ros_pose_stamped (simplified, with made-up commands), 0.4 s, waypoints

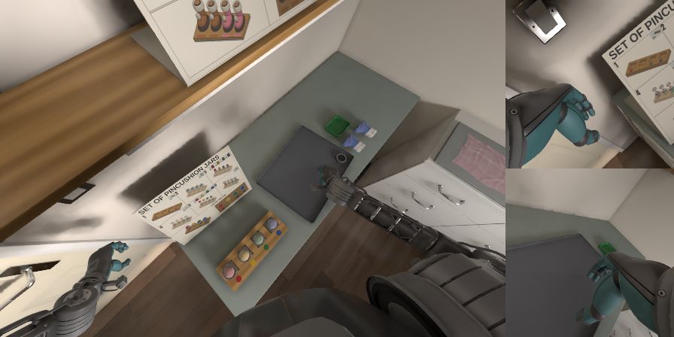R 333 -385 132, 0 0 -100, 81 -59 0, 66, tips 15 6 124, 24 87 125, 7 87 126, -10 40 66. L 296 428 209, 0 2 -100, -96 -28 -1, 29, tips 15 -25 124, 24 -69 125, 6 -69 126, -10 -40 66. Base. Head -19 69. Camera 213 -18 871, 34 -12 -93, -33 -94 0
right_pose: {position: {x: 0.3326, y: -0.3855, z: 0.1316}, orientation: {x: -0.891, y: -0.454, z: -0.001, w: 0.000}}
right_gripper: {position: 0.0662}
right_thumb: {thumb_x: 0.0148, thumb_y: 0.0061, thumb_z: 0.1243}
right_index: {index_x: 0.0241, index_y: 0.0875, index_z: 0.1251}
right_middle: {middle_x: 0.0068, middle_y: 0.0870, middle_z: 0.1256}
right_ring: {ring_x: -0.0104, ring_y: 0.0403, ring_z: 0.0656}
left_pose: {position: {x: 0.2961, y: 0.4285, z: 0.2089}, orientation: {x: -0.799, y: 0.601, z: 0.004, w: 0.009}}
left_gripper: {position: 0.0289}
left_thumb: {thumb_x: 0.0147, thumb_y: -0.0250, thumb_z: 0.1243}
left_index: {index_x: 0.0236, index_y: -0.0688, index_z: 0.1252}
left_middle: {middle_x: 0.0063, middle_y: -0.0692, middle_z: 0.1257}
left_ring: {ring_x: -0.0102, ring_y: -0.0404, ring_z: 0.0657}
base: {forward: 0.0000, left: 0.0000, turn_left: 0.000}
head: {pan: -0.335, tilt: 1.199}

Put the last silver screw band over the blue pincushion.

right_pose: {position: {x: 0.3913, y: -0.5279, z: 0.1317}, orientation: {x: -0.847, y: -0.532, z: -0.002, w: 0.001}}
right_thumb: {thumb_x: 0.0148, thumb_y: 0.0062, thumb_z: 0.1243}
right_index: {index_x: 0.0241, index_y: 0.0877, index_z: 0.1251}
right_middle: {middle_x: 0.0068, middle_y: 0.0869, middle_z: 0.1256}
right_ring: {ring_x: -0.0104, ring_y: 0.0407, ring_z: 0.0651}
left_pose: {position: {x: 0.2959, y: 0.4285, z: 0.2088}, orientation: {x: -0.800, y: 0.601, z: 0.005, w: 0.009}}
left_gripper: {position: 0.0294}
left_thumb: {thumb_x: 0.0146, thumb_y: -0.0248, thumb_z: 0.1244}
left_index: {index_x: 0.0234, index_y: -0.0692, index_z: 0.1259}
left_middle: {middle_x: 0.0063, middle_y: -0.0694, middle_z: 0.1258}
left_ring: {ring_x: -0.0102, ring_y: -0.0404, ring_z: 0.0658}
base: {forward: 0.0001, left: -0.0001, turn_left: 0.000}
head: {pan: -0.334, tilt: 1.199}
